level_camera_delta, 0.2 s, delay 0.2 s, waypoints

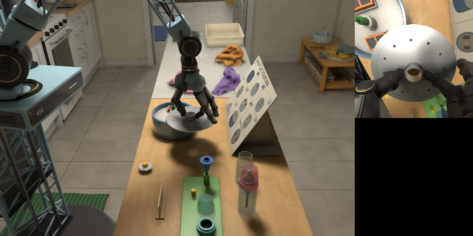R 22 640 1119, -1 100 -1, 93 0 -38, 35, tips 0 -31 175, 30 95 176, 0 28 178, -30 105 172. Base. Camera 804, -2 51 86, 100 5 0

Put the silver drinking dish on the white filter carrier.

R457482583501478500485t500514496i500499500m500477492r500502498 B500500500
